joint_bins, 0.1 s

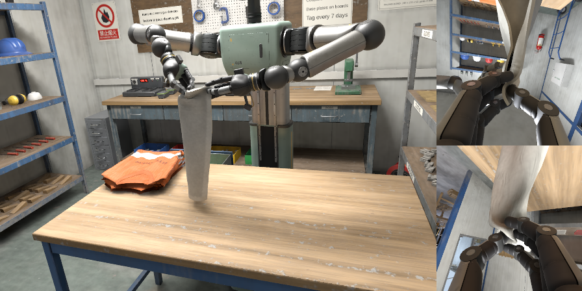R joints 112 51 -104 115 -37 8 -4, 581 -50 1237, 35 67 -66, -93 31 -19, 2, tips 0 -7 145, 23 2 144, 0 13 148, -23 -5 144. L joints 99 58 -116 109 7 29 -2, 569 45 1240, 18 -97 -17, 98 20 -8, 0, tips 0 4 142, 23 -3 144, 0 -13 147, -23 -1 144. Torso joints 847. Base. Camera 1579 657 1449, -81 -48 -33, -49 87 -8

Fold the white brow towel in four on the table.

121 132 129 129 137 127 128 0 128 128 128 128 128 128 128 128 128 128 128 128 134 127 128 128 120 128 129 0 128 128 128 128 128 128 128 128 128 128 128 128 128 128 128 128
